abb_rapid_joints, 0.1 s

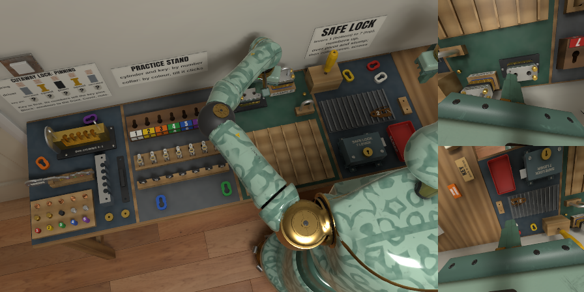R joints 110 58 -89 118 141 -120 102, 420 -260 248, 1 -1 -100, 1 100 -1, 0. L joints 102 30 -109 78 123 -88 51, 564 186 104, 0 -1 -100, 38 93 0, 0. Torso joints 322. Base. Camera -41 447 1258, 35 -7 -93, -21 -98 0
T_ROB_R: MoveAbsJ [109.9,58.4,-89.0,118.0,141.2,-120.1,101.7], vmax, fine, tool0;
T_ROB_R: g_MoveTo 0.0;
T_ROB_L: MoveAbsJ [101.7,29.6,-108.6,78.3,123.1,-88.4,51.0], vmax, fine, tool0;
T_ROB_L: g_MoveTo 0.0;
Set_torso [322.2];
Set_base [0.0,0.0,0.0];

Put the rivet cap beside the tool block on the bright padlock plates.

T_ROB_R: MoveAbsJ [109.8,58.4,-89.0,118.0,141.1,-120.0,101.6], vmax, fine, tool0;
T_ROB_L: MoveAbsJ [100.8,26.6,-106.9,77.3,123.0,-89.7,44.6], vmax, fine, tool0;
T_ROB_L: g_MoveTo 25.0;
Set_base [-0.1,0.0,0.0];
